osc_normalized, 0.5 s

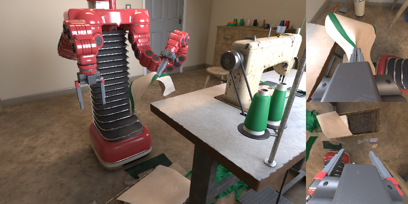R 630 -332 799, 0 0 -100, 0 -100 0, 80. L 540 55 841, 24 -68 -69, -94 -34 0, 2. Camera 1392 -505 1154, -77 48 -43, 53 85 0

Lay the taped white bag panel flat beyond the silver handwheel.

[0.000, 0.001, 0.000, 0.000, 0.000, 0.000, -1.00, 0.434, 0.001, 0.272, -0.022, -0.012, 0.568, 1.00]
